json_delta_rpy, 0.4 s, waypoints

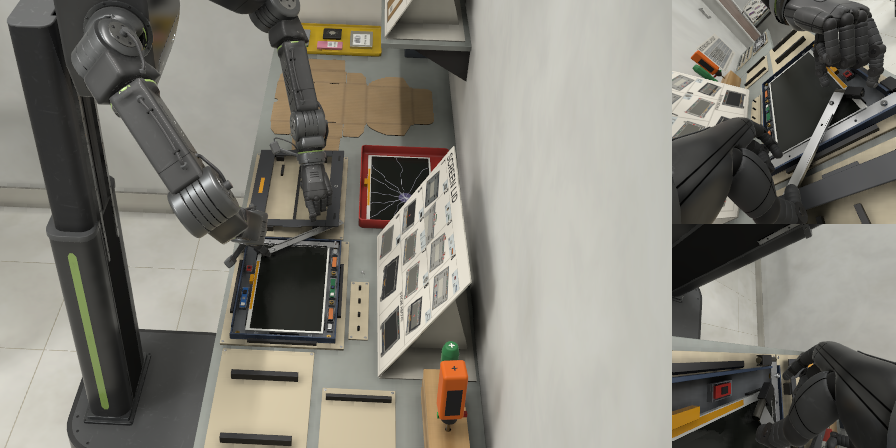R 297 -73 42, 38 33 -86, -62 79 3, 37, tips 12 6 104, 13 73 105, 6 37 62, -8 34 56, -18 33 50. L 406 21 58, 1 0 -100, -24 97 0, 20, tips 14 -17 91, 14 -62 91, 5 -37 63, -8 -34 56, -18 -33 50. Base. Camera 511 -1559 1340, -2 77 -64, 100 5 2

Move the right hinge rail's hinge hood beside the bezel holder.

{"right": {"position": {"x": -0.1, "y": 2.0, "z": -16.0}, "rotation": {"roll": -0.1, "pitch": 0.0, "yaw": 1.2}, "thumb": {"thumb_x": 0.2, "thumb_y": 0.3, "thumb_z": 0.0}, "index": {"index_x": 0.0, "index_y": -0.2, "index_z": 0.0}, "middle": {"middle_x": 0.0, "middle_y": 0.0, "middle_z": 0.1}, "ring": {"ring_x": 0.4, "ring_y": -0.1, "ring_z": -0.2}, "little": {"little_x": 0.4, "little_y": 0.0, "little_z": -0.8}}, "left": {"position": {"x": -40.6, "y": 13.2, "z": -30.0}, "rotation": {"roll": -0.3, "pitch": 0.2, "yaw": -13.9}, "grip": 0.28, "thumb": {"thumb_x": -1.0, "thumb_y": 1.2, "thumb_z": -0.6}, "index": {"index_x": -1.0, "index_y": -1.0, "index_z": 0.0}, "middle": {"middle_x": -0.1, "middle_y": -0.2, "middle_z": 0.3}, "ring": {"ring_x": 0.1, "ring_y": -0.8, "ring_z": 0.1}, "little": {"little_x": 0.6, "little_y": 0.1, "little_z": 0.2}}, "base": {"forward": 0.1, "left": 0.1, "turn_left": 0.0}}
